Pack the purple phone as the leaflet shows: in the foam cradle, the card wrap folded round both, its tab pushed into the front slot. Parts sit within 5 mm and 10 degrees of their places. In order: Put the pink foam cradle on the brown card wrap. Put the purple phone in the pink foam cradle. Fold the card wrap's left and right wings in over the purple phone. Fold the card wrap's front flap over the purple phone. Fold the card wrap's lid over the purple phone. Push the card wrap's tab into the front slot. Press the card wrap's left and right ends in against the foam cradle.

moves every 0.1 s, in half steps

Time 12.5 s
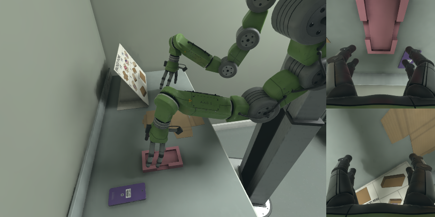C539 R501637482477596487461478410126t518426647i518574647m482574647r482426647e584607470 L481641360470595496512500401114t518565646i518435647m482435647r482565647e577593366

hold
L490534498500498500500
L480564496
L480566496499498501500
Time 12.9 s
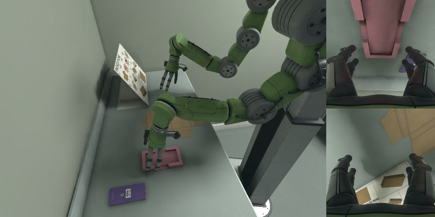C539 R501637482477596487461478410126t518426647i518574647m482574647r482426647e584607470 L479650360470595496513500401114t518565646i518435647m482435647r482565647e575594366

L486546497
L493526498
L497512497
L500504500
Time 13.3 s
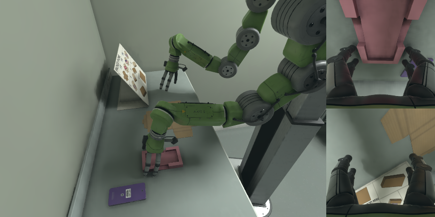C539 R501637482477596487461478410126t518426647i518574647m482574647r482426647e584607470 L477655360469595496514500401114t518565646i518435647m482435647r482565647e573595366

hold
hold
Lt500495501i500502500m500502500r500498500
Lt500489501i500508500m500507500r500492500
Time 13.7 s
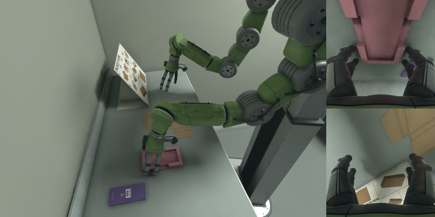C539 R501637482477596487461478410126t518426647i518574647m482574647r482426647e584607470 L477655360469595496514500401111t518562647i518436647m482437647r482563647e573595366

L501500499t500487500i500511500m500511500r500489500
Lt500491500i500512500m500511500r500489500
Lt500494500i500505500m500504500r500496500
L503490500t500508500i500506500m500499500r500501500
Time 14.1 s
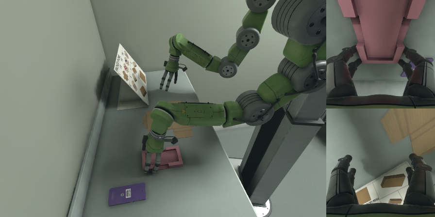C539 R501637482477596487461478410126t518426647i518574647m482574647r482426647e584607470 L477655360469595496514500401094t518554647i518444646m482444647r482554647e573595366

L503476500t500505500i500504501m500503500r500498500
L500452500t500500501i500509501m500509500r500491500
L503440500t500492501i500514501m500514501r500485501
L501456499t500491501i500515501m500515501r500483501
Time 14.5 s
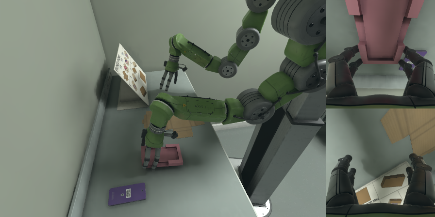C539 R501637482477596487461478410126t518426647i518574647m482574647r482426647e584607470 L477645360469595495514500401092t518556648i518448647m482447647r482555647e573594366

L501482499i500514500r500483500
hold
Lm500513500
L504498504500504500500
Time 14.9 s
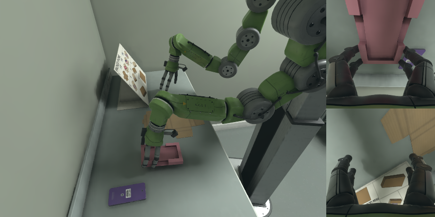C539 R501637482477596487461478410126t518426647i518574647m482574647r482426647e584607470 L477645360469595496513500401092t518556648i518448647m482448647r482555647e573593366

L514492530499522496500
L527488562498542491500
L539488592498552491500
L547490609498554491500
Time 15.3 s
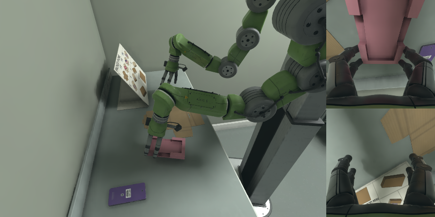C539 R501637482477596487461478410126t518426647i518574647m482574647r482426647e584607470 L483643374473596502484498401092t518556647i518448647m482448647r482555647e575592367

L550492620500554492500
L552494621502556493500
L550496620503556494500
L550498620503556494500
